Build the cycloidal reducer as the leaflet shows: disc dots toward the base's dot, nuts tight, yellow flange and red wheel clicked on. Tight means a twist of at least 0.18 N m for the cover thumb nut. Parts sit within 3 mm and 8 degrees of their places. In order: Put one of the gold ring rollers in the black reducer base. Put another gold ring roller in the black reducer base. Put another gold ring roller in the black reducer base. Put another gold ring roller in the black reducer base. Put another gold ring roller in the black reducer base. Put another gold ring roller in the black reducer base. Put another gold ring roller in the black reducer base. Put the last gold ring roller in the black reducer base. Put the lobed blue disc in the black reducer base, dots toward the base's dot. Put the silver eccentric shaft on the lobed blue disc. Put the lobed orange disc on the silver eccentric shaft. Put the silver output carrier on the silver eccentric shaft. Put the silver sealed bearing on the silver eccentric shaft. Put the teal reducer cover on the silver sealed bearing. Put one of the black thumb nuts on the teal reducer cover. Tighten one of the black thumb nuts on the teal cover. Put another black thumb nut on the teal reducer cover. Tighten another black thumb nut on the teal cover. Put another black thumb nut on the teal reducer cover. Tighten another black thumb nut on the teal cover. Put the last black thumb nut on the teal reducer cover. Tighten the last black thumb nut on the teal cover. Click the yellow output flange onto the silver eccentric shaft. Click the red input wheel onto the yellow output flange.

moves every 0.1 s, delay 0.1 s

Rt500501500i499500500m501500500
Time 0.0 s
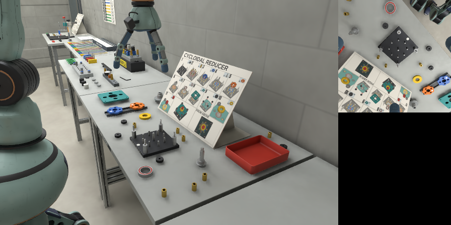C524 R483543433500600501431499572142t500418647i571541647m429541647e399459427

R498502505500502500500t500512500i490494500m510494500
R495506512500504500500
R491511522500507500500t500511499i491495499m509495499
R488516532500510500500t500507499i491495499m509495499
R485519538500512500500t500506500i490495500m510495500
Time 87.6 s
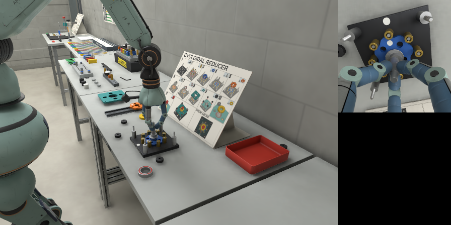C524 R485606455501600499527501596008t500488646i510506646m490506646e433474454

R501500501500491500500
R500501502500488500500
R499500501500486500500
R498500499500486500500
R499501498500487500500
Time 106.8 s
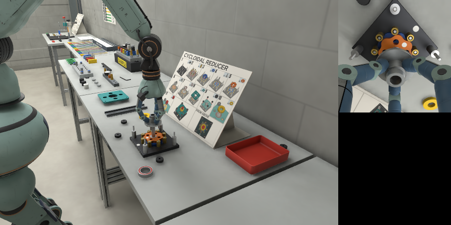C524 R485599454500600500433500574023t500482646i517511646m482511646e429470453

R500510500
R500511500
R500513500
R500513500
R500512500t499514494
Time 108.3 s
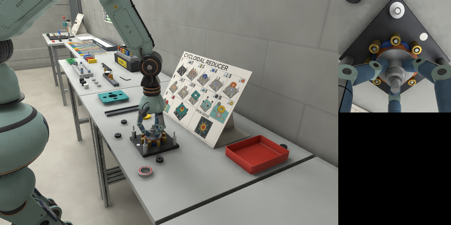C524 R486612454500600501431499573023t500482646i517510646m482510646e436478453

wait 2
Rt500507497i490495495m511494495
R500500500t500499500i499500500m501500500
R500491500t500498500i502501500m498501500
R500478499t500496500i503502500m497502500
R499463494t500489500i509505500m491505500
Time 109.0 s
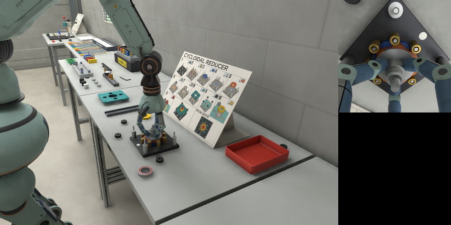C524 R486611454500600501432499573027t500480647i518511647m480511647e436477453

R498459485499502500500t500483500i514507500m487507500
R496480467499506500500t500486500m490506500
R494507450500510500500
R494524444500511501500
R494528444499510500500
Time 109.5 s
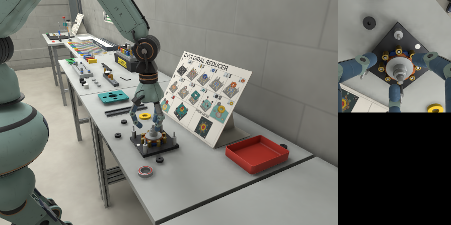C524 R484599440500600501438500579057t500463647i531518646m469518647e429470445

R493528448499509500500
R493527453499509500500
R496522466499507500500
R498516480499504500500
R499509491
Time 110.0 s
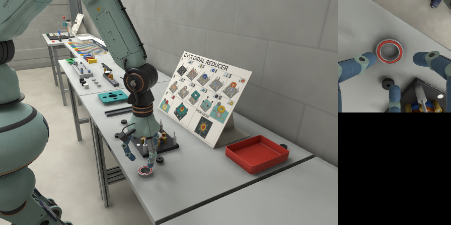C524 R482613414500600500452499588059t500463647i532519646m468519647e436479430

hold
hold
hold
R500506500
R501512500
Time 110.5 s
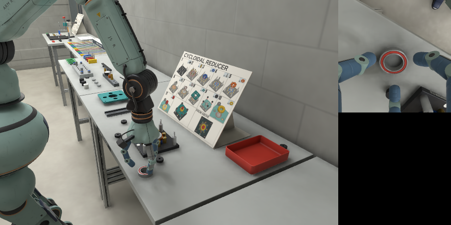C524 R481616412500600500454500589059t500463647i532519646m468519647e437481428

R501514500
R501512500
R500507500
hold
hold
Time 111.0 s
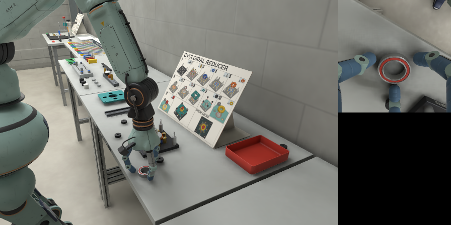C524 R482621412500600500454500589059t500463647i532519646m468519647e440485428

hold
Rt500505500i495497500m504498500
Ri492495500
Rt500505500i496498500m504498500
Rt500505500i496498500m504498500
Rt500505500i497498500m504498500
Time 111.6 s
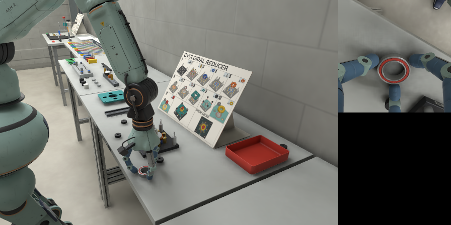C524 R482622412500600500454500589048t500468647i527515646m471517646e440485428

Rm504497500
Rt500510496i487493495m512493495
Rt500519492i476486488m524486488
R500499500t500520491i474485486m526486487
R500490501t500516493i477487488m522488489
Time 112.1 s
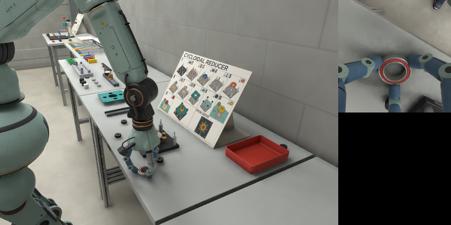C524 R482622412500600500454500589041t500473646i525514646m475515646e440485428

R501479503500501500500t500515494i479489490m521489491
R502467513500502500500t500514494i479490490m520490491
R503460525500504500500t500513495
R504463539500507500500i480491491m519490492
R506468551500509500500
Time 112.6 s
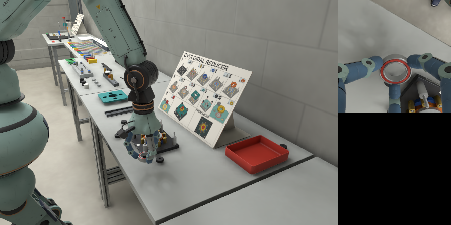C524 R482608418500600499457501590040t500473646i525514646m475514646e434476433

R506473556500509500500
R506476556501509500500
R506486552501509500500m520491491
R506497546501508500500
R503509530501505500500m520491492
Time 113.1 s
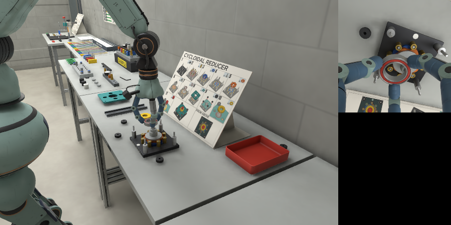C524 R484595447501600499473501596041t500473646i525514646m474514646e427467449

R501516512501502500500t500512496
R500512503
R500505500
hold
Ri481492492m519492493
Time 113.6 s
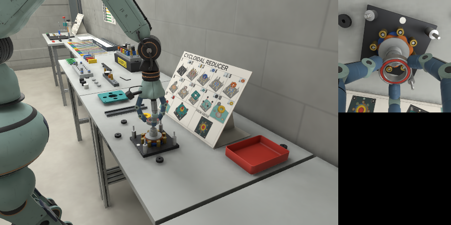C524 R485600455500600500477500597041t500473646i525514646m474514646e430470453

Rt500511496m518493493
R500502499501500499500i482493492
R500505499503500498500t500510496m517493493
R499508498505500496500i483493493
R499510497506500495500
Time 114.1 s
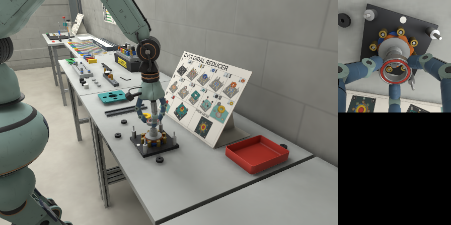C524 R485601455502600502477499597041t500473646i525514646m474515646e430471453

R499509497505500495500i482492492m519493492
R499507497503500497500
R499507498
R499508499t500511496i480492491m519492492
R499507500
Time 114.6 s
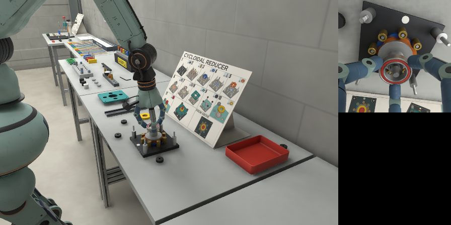C524 R485605454508599509477493597041t500473646i525514646m475515646e431472450

R500504500
R500502501
R501502501
R502501502499500501500
R502501502498500503500
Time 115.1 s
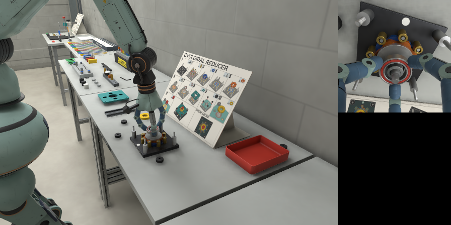C524 R485608454508599509477493597041t500473646i525514646m475515646e433473450

R502501502496500504500
R502501501495500505500
R501504501496500504500
R500507500498500502500
R500507500499500501500
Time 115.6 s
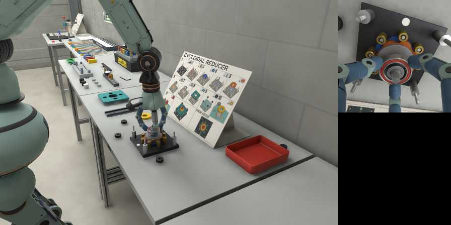C524 R486608454501600503477497597041t500473646i525514646m475515646e435476453

R499506500499500501500
R499504500
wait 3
R500500500t500505498i489496496m510496496
R500499500t500499500i499500500m501500500
R500490500t500498500i502501500m498501500
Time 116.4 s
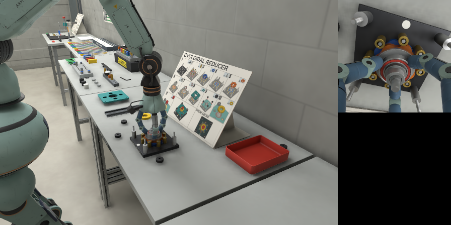C524 R485612454500600501478499597041t500473646i525514646m475515646e436478453

R499479502t500496500i503502500m497502500
R496467509t500489500i509505500m491505500
R491464520500501500500t500480500i516509500m484509500
R484476536500502500500
R478494549500503501500t500489500i510506500m491505500
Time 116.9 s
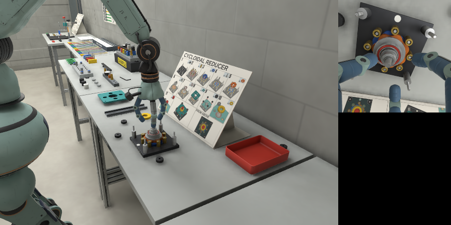C524 R483599459500600501478499598061t500462646i533519646m466520646e428469455

R476504556500503501500
R475507556500503500500i502501500
R475508556500504500500
R475508555501504500500
R475508556501503500500
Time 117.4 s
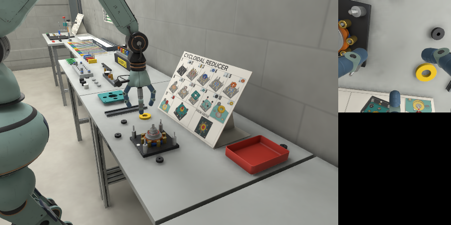C524 R470600487500600500484500599083t500451646i542525646m458525646e422467470

R475508556501503501500
R475508556501503501500
R475509556501504500500
R475509556501504500500
R475509556500503500500
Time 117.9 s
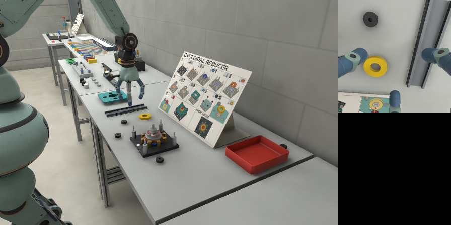C524 R455604518500600500491500600083t500451646i543525646m458525646e416471487

R475508556500503500500
R475508556501503500500
R475508555501503500500
R476508554501503500500
R477509552501503500500
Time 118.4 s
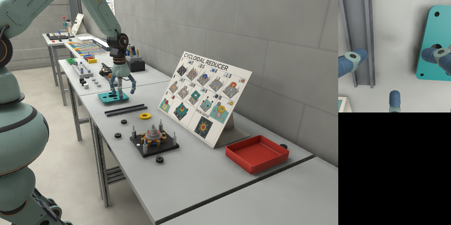C524 R441609548500600499497501600083t500451646i543525646m458525646e408479504

R480509546501503500500
R485509534
R490509521501501500500
R496505509
hold
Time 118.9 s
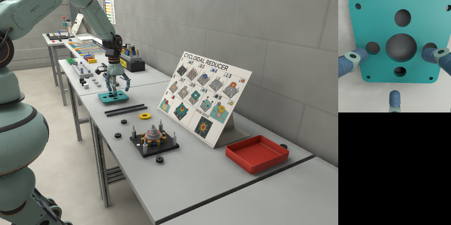C524 R431613569501600499502501600083t500451646i543525646m458525646e402489516

hold
R500501499
hold
R500504501500501501500
R501507503
